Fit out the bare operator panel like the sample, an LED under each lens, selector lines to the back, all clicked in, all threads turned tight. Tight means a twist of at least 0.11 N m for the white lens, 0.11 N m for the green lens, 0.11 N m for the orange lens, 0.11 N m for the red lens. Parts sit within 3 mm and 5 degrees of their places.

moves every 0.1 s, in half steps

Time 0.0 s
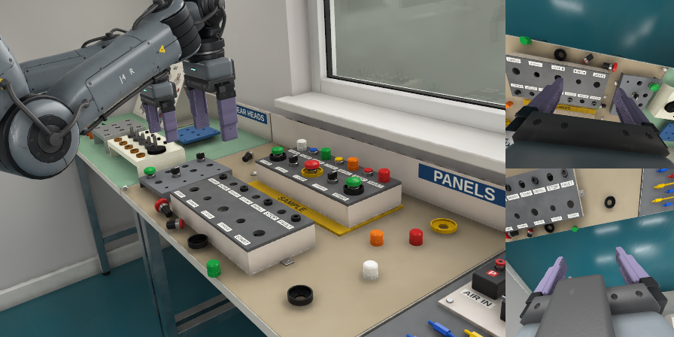C522 R477566463500600500554500416094e428539392 L437589537500600500446500584094e363541485

hold
R501498501501498499500
R508492509502494493500
R521482519503484483500
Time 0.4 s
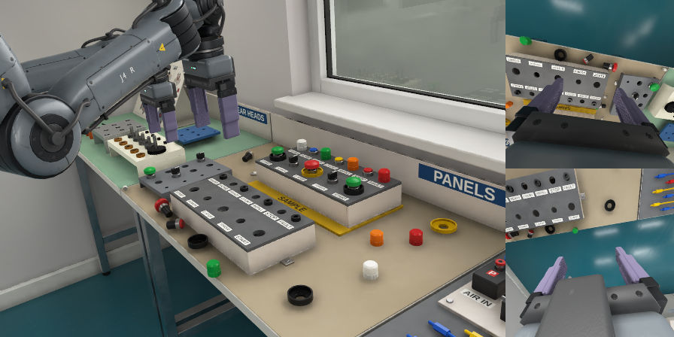C522 R478565464504600501557498418094e429538391 L437589537500600500446500584094e363541485

R533468532506472475500
R539456543508462465500
R541444558510450455500
R538434566508440448500
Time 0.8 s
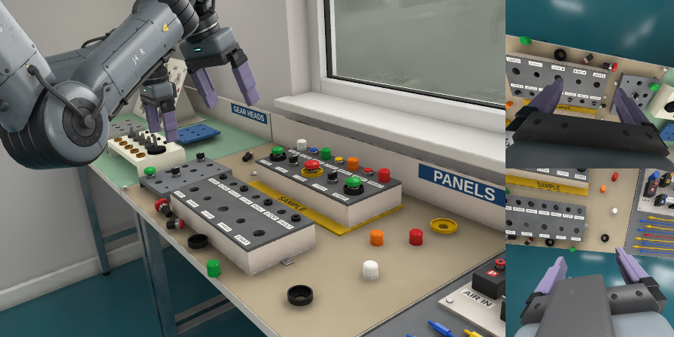C522 R486554475531594513578482440094e438536390 L437589537500600500446500584094e363541485

R527428571507430444500
R510428574501420441500
R488438572494412439500
R470458562489406439500
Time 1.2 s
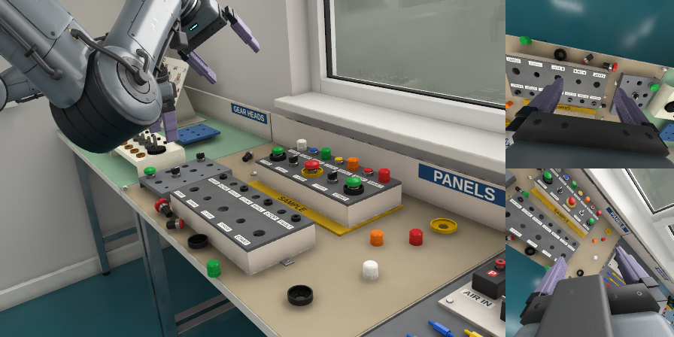C522 R487540491554574540582444494094e456529385 L437589538500600500446500584094e363541485

R452484543480402442500
R442514514473402446500
R438544484463402452500e579432449
R445572448456406459500e571428446
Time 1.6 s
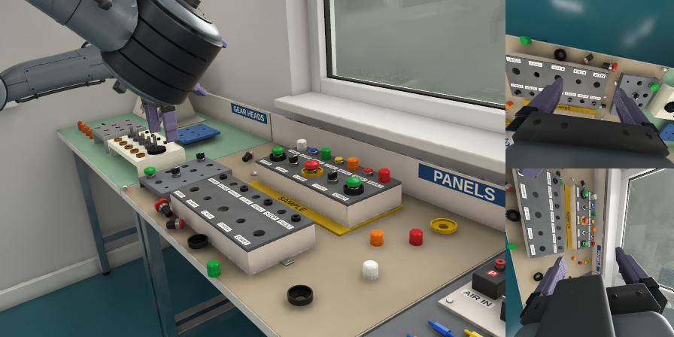C522 R474545492543567561535425557094e475515376 L437589537500600500446500584094e363540485

R455592410450412468500e564424442
R469602375444418476500e554422440
R482600348441428485500e544422439
R490592330441438493500e534426440
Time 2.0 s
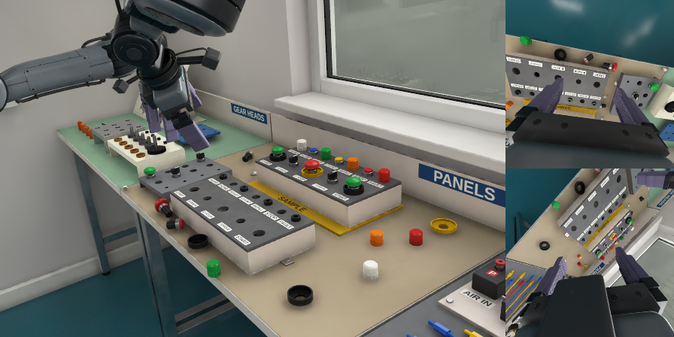C522 R469566463523584548480455587094e488498363 L437589538500600500446500584094e363541485

R496578319442446500500e525430443
R498558319446456507500e517436448
R498540330452466510500e510446452
R496528349457474510500e505458459
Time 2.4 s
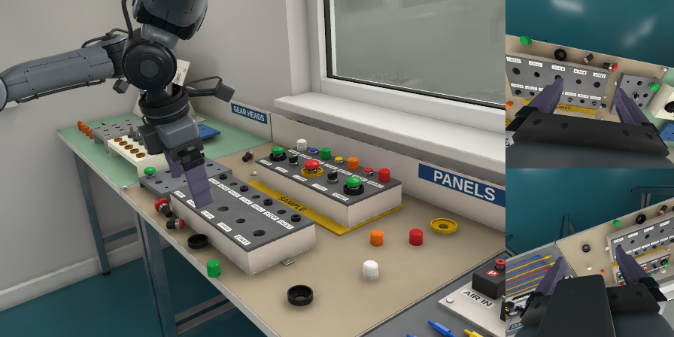C522 R468578425508598518454488588094e491484350 L437589537500600500446500584094e363540485

R493516371466480511500e502462468
R494506401474486511500e501470475
R494502431480492508500e500482483
R495502463489496505500e500492494
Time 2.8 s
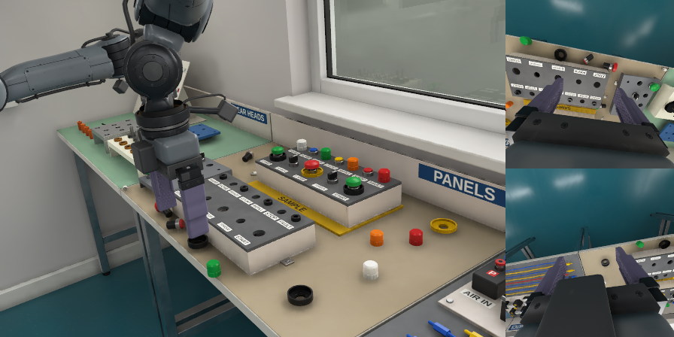C522 R467579405500600501446499584094e492478344 L437589537500600500446500584094e363540485

R497500489
R500500497
R500500500
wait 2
L503498500
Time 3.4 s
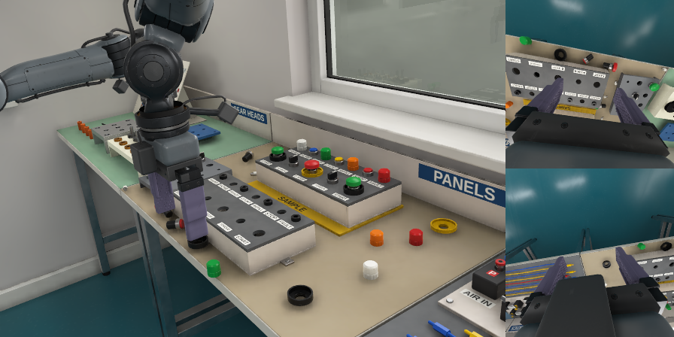C522 R467579405500600500446500584094e492478343 L437589537500600500446500584094e363540485

L508496503504502499500
L515492505507504496500
L525488506511506495500
L534482506513510493500
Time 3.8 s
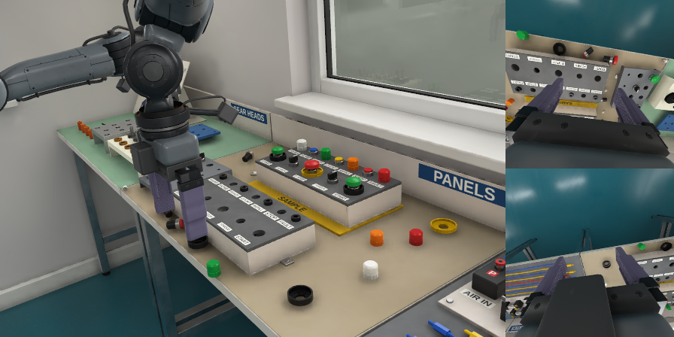C522 R467579405500600500446500584094e492478343 L441587539503600507449496586094e363540487

L542478507517512492500
L551476504520514489500
L557472501521516488500
L560470496524518488500
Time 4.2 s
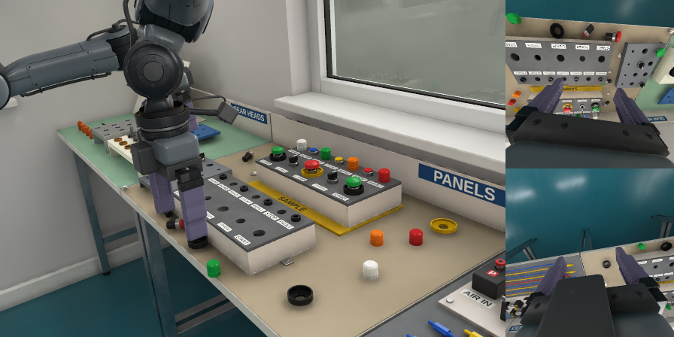C522 R467579405500600500446500584094e492478343 L453581539512597521459486590094e363539492

L562470490527520485500
L567470483527524482500
L569470473526526478500
L570470461526528475500
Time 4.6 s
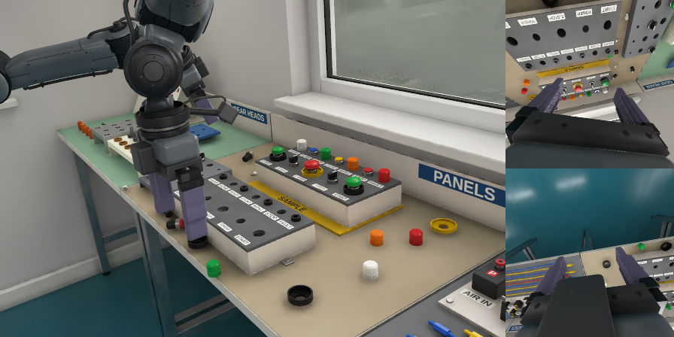C522 R467579405500600500446500584094e492478343 L468574534531588537472471592094e362537500

L568474446520528472500e488482551
L558482436512526469500e485478556
L538494430499522470500e480476555
L517508425486520477500e482476551
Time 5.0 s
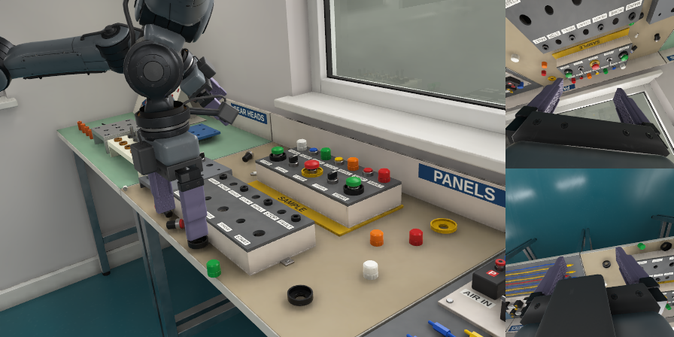C522 R467579405500600500446500584094e492478343 L478571520555576534483470594094e359532512

L500516425479518484500e483474546
L483522422475516491500e483474543
L466528419469514499500e488472542
L450532413467514506500e491472542
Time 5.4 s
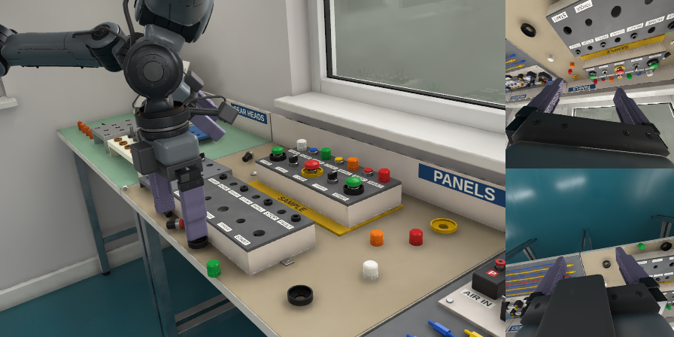C522 R467579405500600500446500584094e492478343 L473577503562578512493490599094e356526523

L436530407466514513500e496468540
L417528396468516522500e506464538
L402518386475520526500e519460540
L394510386484526527500e532460536
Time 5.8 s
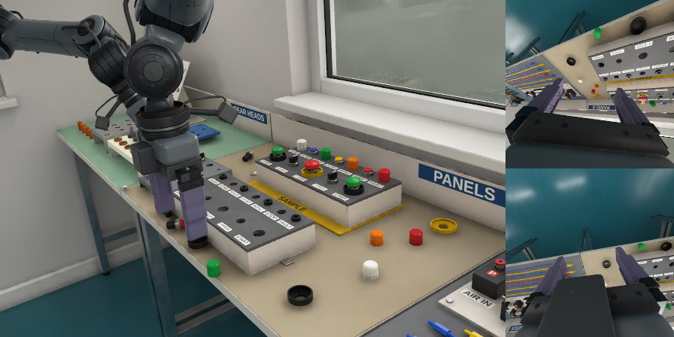C522 R467579405500600500446500584094e492478343 L454582479549587488506510599094e356518531

L392502396492528527500e540460531
L393496417501528524500e546460525
L394494438505528520500e545460521
L393498461508526520500e541462519
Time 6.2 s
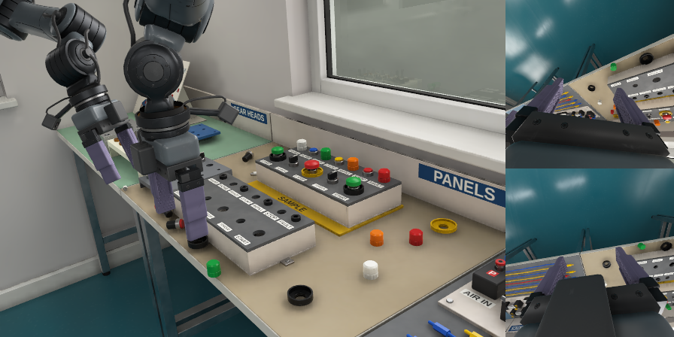C522 R467579405500600500446500584094e492478343 L433582463533593481523512597094e365510537

L396500481511524520500e539460518
L397498496512522519500e536460515
L402498511514518517500e532462513
L410498522514516517500e528466512
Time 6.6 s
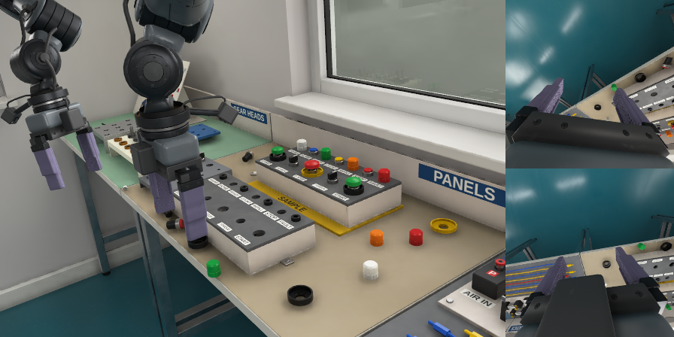C522 R467579405500600500446500584094e492478343 L408582462515598486537507592094e372501541

L420496526515514516500e527470511
L429494530514510514500e524470508
L438492531511508512500e518468507
L450492531511508509500e515476507
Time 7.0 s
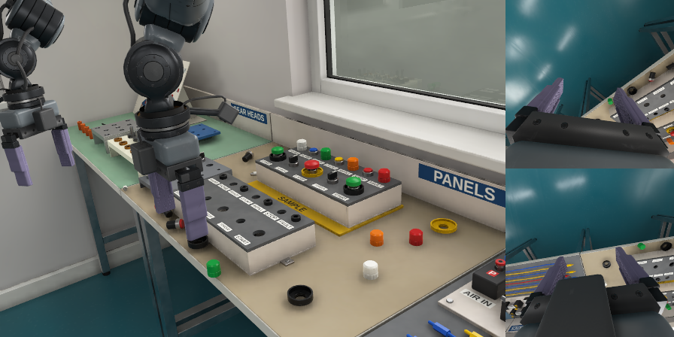C522 R467579405500600500446500584094e492478343 L394581468505600494543503590094e376495543

L460494527510506507500e514480503
L471494519507504507500
L480496514506504506500
L487498507
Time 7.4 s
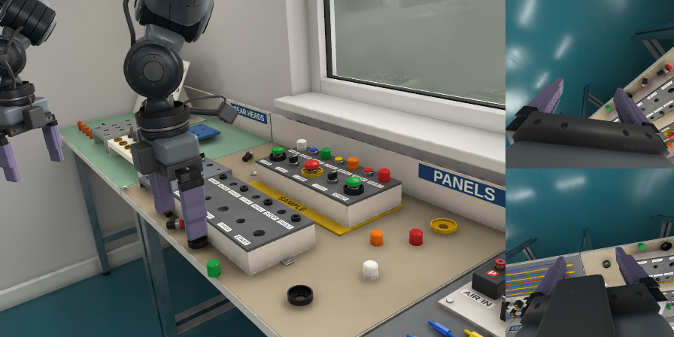C522 R467579405500600500446500584094e492478343 L386579473500600500547500588094e377492544

hold
L501500501
hold
hold
B501500500
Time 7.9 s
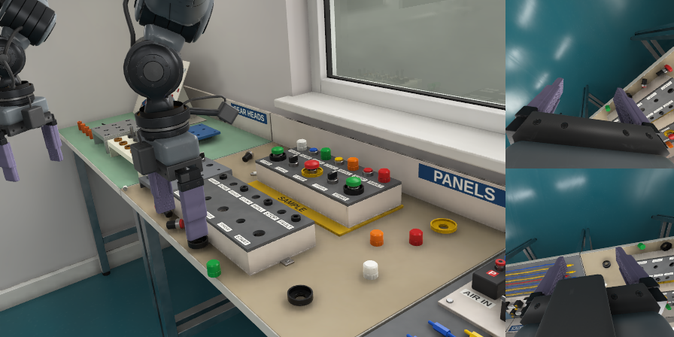C522 R467579405500600500446500584094e492478343 L386579473500600500547500588094e377492544

B506500503
B516501507
B527502512
B538503516
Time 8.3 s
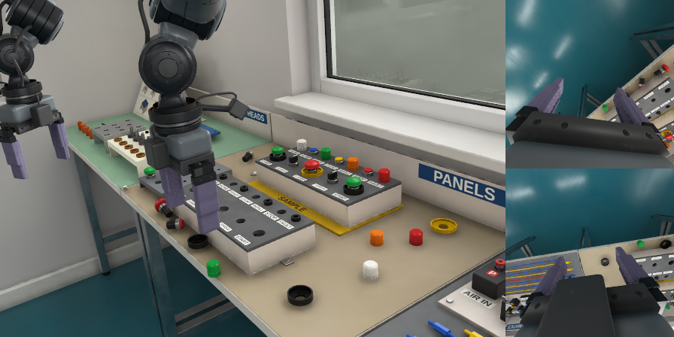C522 R470579408500600500445500584094e498478349 L389579476500600500545500589094e380492548

B547504520
B554505523
B559505526
B563506527
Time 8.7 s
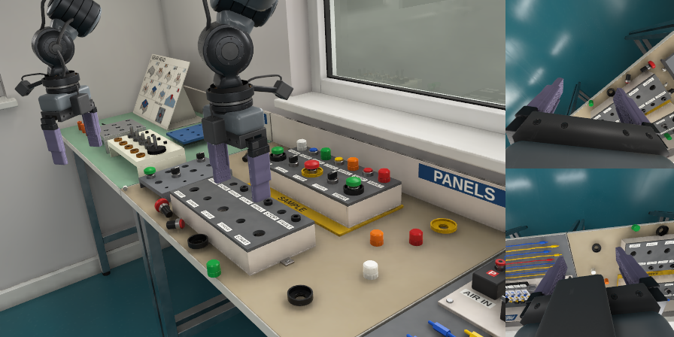C522 R487579428500600500440500580094e520478373 L402579491500600500539500592094e389492563

B565506528
B565506528
B563506527
B559505526
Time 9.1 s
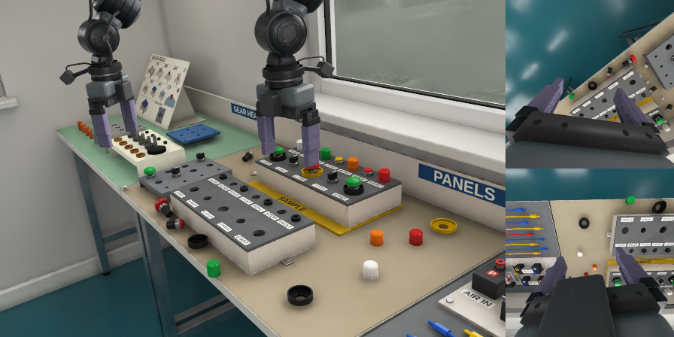C522 R511579460500600500432500574094e546478404 L420579514500600500530500595094e398492582

B554505524
B548504521
B540503517
B530502513
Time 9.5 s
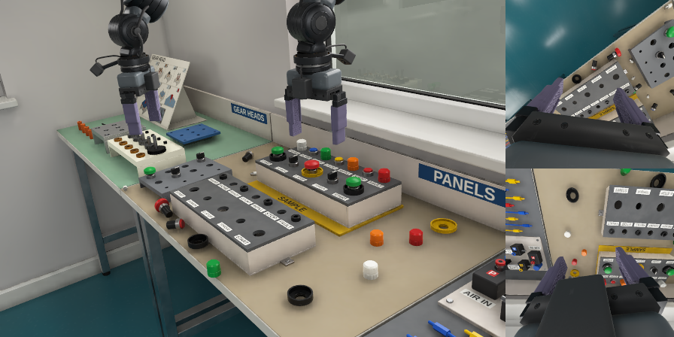C522 R525579483500600500428500569094e563478429 L431579530500600500524500597094e404492596

B519502508
B508501504
hold
hold
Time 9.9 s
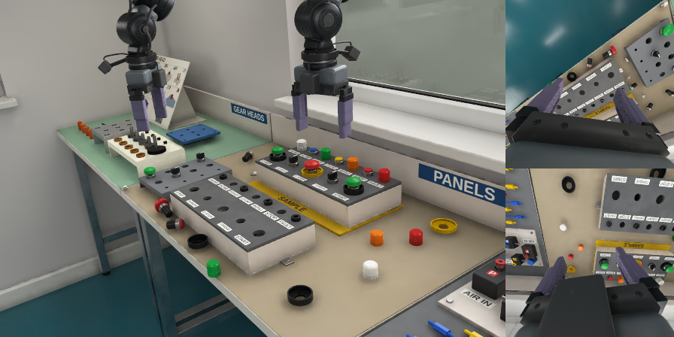C522 R528579488500600500427500568094e567478435 L433579534500600500523500597094e405492600

hold
hold
hold
R500506500 L500506500
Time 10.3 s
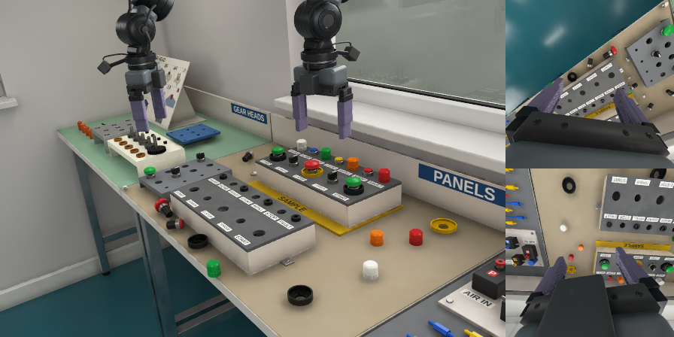C522 R527579488500600500427500568094e567478434 L432579534500600500523500597094e405492600

R500516500e500516500 L500516500e500516500
R500530500e500532500 L500530500e501532501
R499542499e500542500 L500542500e500542500
R500550500e499546501 L500550500e496546498
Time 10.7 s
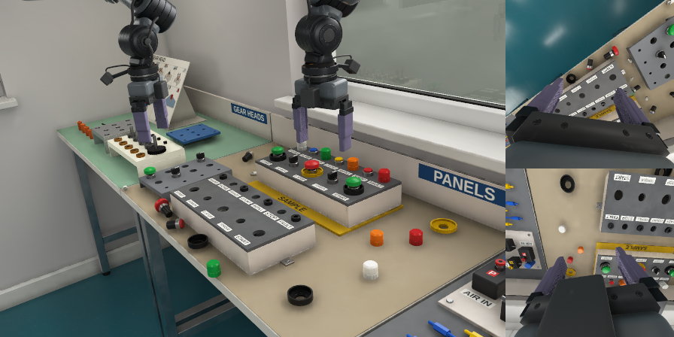C522 R527587488500600500427500568094e567484435 L433587534500600500523500597094e405498600

R500550500e499546501 L500550500e496546498
R500542500e500542500 L500542500e497542500
R500538500e500540500 L500538500e500538500
R500538500e500540500 L500540500e500538500
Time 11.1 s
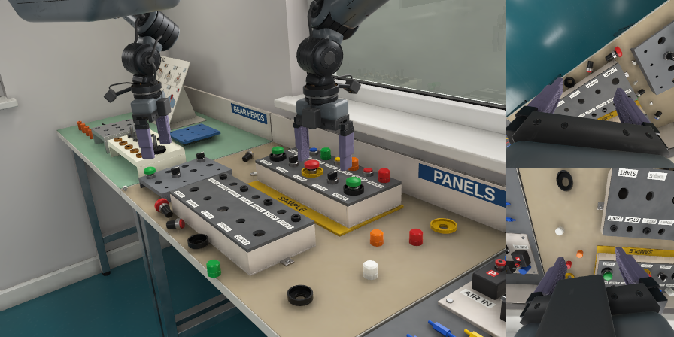C522 R527597488500600500427500568094e567493435 L432597534500600500523500597094e405507600

R500540500e500540500 L500540500e500538500
R501538501e500538500 L500538500e500538500
R500536500e500538500 L500536500e500538500
R500538500e500538500 L500536500e500538500
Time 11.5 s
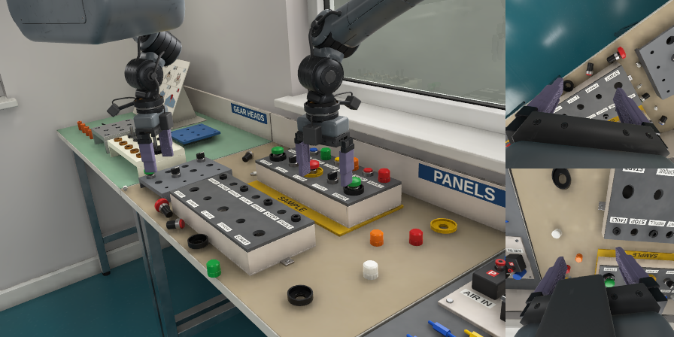C522 R527604488500600500427500568094e567502435 L432605534500600500523500597094e405516599

R500536500e500538500 L500536500e500538500
R500536500e500536500 L500536500e501538501
R500532500e500536500 L500534500e504536502
R500524500e501530499 L500524500e506528503
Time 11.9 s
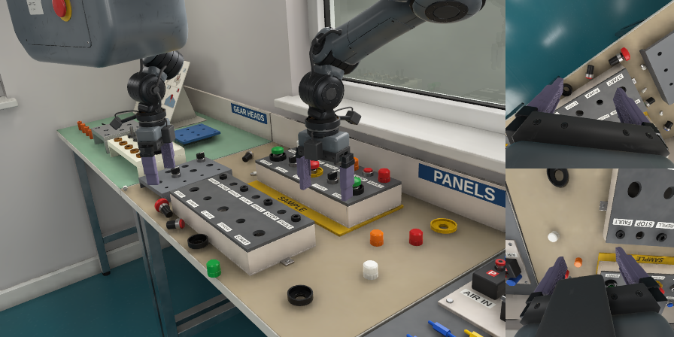C522 R527613488500600500427500568094e567510435 L432613534500600500523500597094e405524600

L500510500e504514502
hold
hold
hold
hold
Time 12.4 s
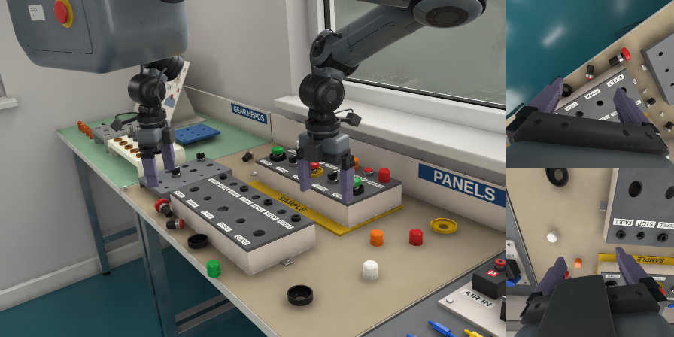C522 R527614488500600500427500568094e567512434 L432614534500600500523500597094e406526600

L500520503500500500460
L500540503500500500460
L499556501500500500460
L501564501
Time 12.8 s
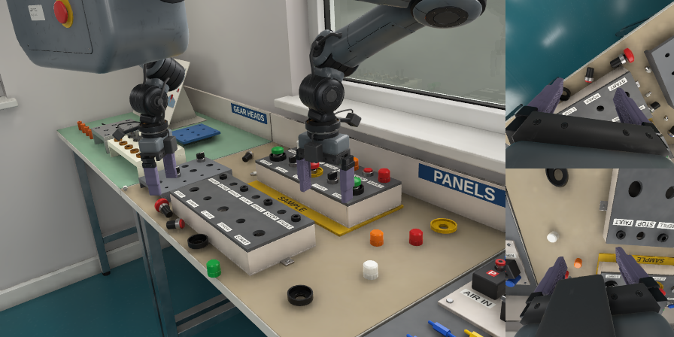C522 R527614488500600500427500568094e567512434 L432621534500600500523500597092e402530599

L501558501500498500460
L501546501500498500460
L500526500500500500471
hold
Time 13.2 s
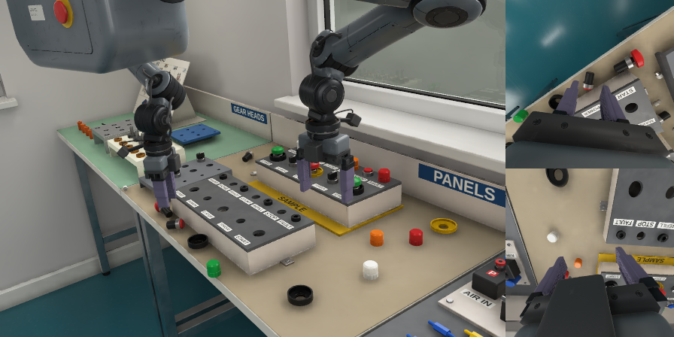C522 R527614488500600500427500568094e567512435 L433631534499600500522500598034e399534596

hold
hold
L501514501500500497500
L501532501500502497500e499506496
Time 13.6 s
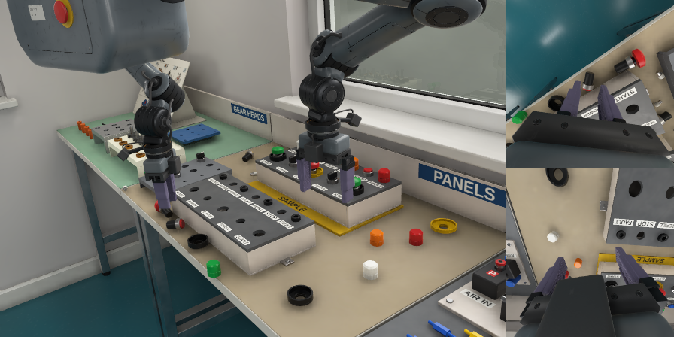C522 R527614488500600500427500568094e567512434 L433634535500600500522500598034e399534596

L500542500e502512493
L503544500
L500544500
L500542500
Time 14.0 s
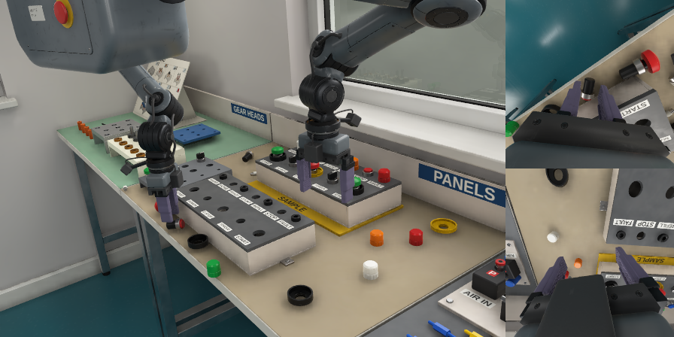C522 R527614488500600500427500568094e567512434 L433643535500600500523500597034e398538594

L499538499
L500530500500500500466
L500520500
L500512500
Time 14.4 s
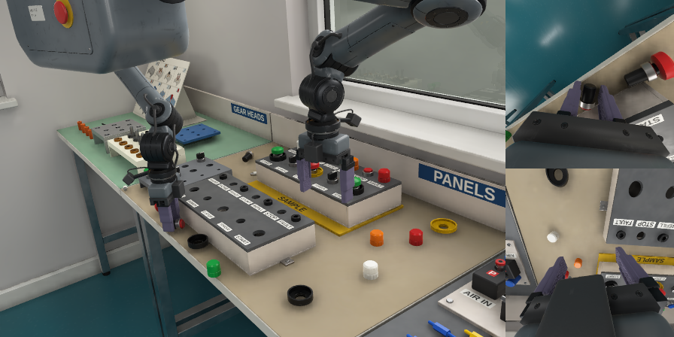C522 R527614488500600500427500568094e567512434 L433649534500600500523500597034e398541593

hold
hold
L500500500
hold
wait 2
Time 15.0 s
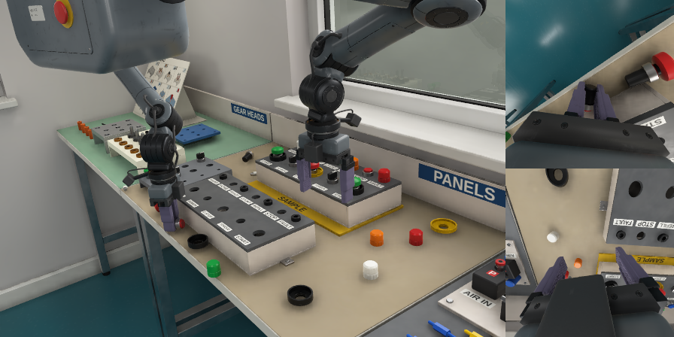C522 R527614488500600500427500568094e567512434 L433650534500600500523500597020e398541592

R484488515506500506460 L500476500
R467474535512500513460 L500450500e503478514
R451462553518500519460 L500436503
R439456564522500523500 L501432501499500499500
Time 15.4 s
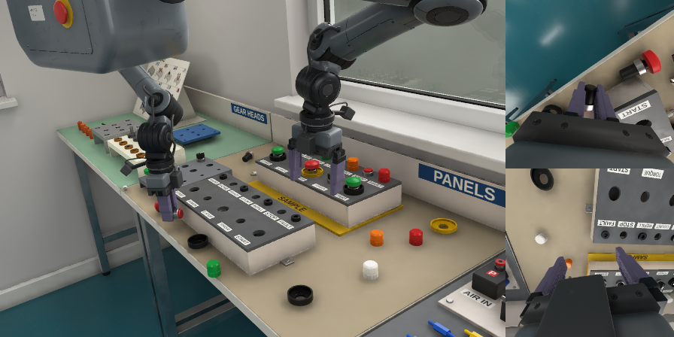C522 R521609494491599508427488567094e567511434 L433641534501600500523500597020e398537595

R431456569523500527500 L509428497493506493500
R429460573525500529500 L518428496486514486500
R428462575526500527500e498508507 L535434497483518480500
R426468576526500527460e497514514 L552440494482520476500
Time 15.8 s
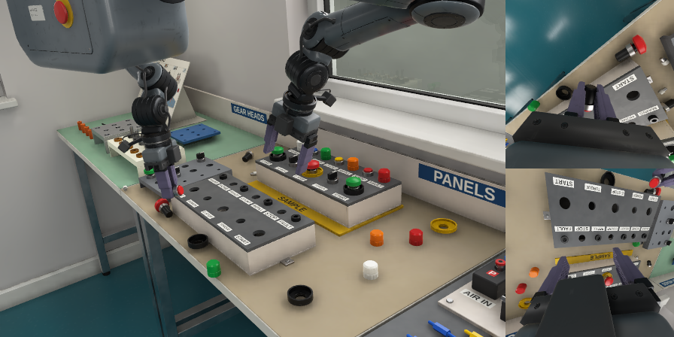C522 R505600510472592526432462563077e567513435 L437625534510599491531505595020e391528600

R428478575525500526466e495526518 L568450493481520474500
R431490569523500525500e491536520 L575460495482520473500
R446510554517500517500 L578468495484520471500
R467526535510500510500 L582474493482520470500e496488504
